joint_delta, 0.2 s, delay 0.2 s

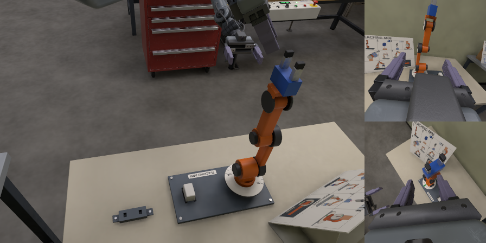R joints 114 24 -97 100 -69 -9 -40, 590 -28 1284, 56 20 -80, 43 -90 8, 56. L joints -5 62 -35 116 8 16 45, 466 181 1085, 68 -73 0, -73 -68 0, 94. Torso joints 542. Base. Camera 748 -575 1558, -40 57 -72, 79 61 5

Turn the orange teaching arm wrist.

R553371390526445379870537 B500500500
